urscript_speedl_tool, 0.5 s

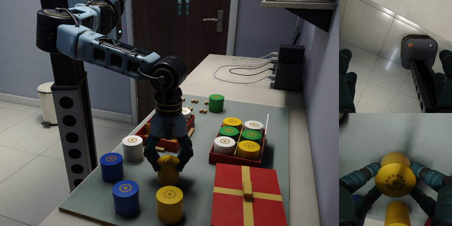R -3 407 582, -1 100 0, 100 1 0, 37, tips 19 -26 130, 19 26 131, -19 26 131, -19 -26 131. L 64 168 1543, 0 100 0, 7 0 -100, 112, tips 19 66 131, 19 -66 131, -19 -66 131, -19 66 131. Base. Camera 475, 0 43 90, 100 0 0

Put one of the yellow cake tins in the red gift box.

speedl(in_tool([0.101, 0.001, -0.068, 0.00, 0.00, 0.00]), a=5) # right
rq_move(206) # right
set_thumb([0.000, 0.000, 0.000]) # right
set_index([0.000, 0.000, 0.000]) # right
set_middle([0.000, 0.000, 0.000]) # right
set_ring([0.000, 0.000, 0.000]) # right
speedl(in_tool([0.000, 0.000, 0.000, 0.00, 0.00, 0.00]), a=5) # left
rq_move(0) # left
set_thumb([0.000, 0.000, 0.000]) # left
set_index([0.000, 0.000, 0.000]) # left
set_middle([0.000, 0.000, 0.000]) # left
set_ring([0.000, 0.000, 0.000]) # left
set_base([0.000, 0.000, 0.000])
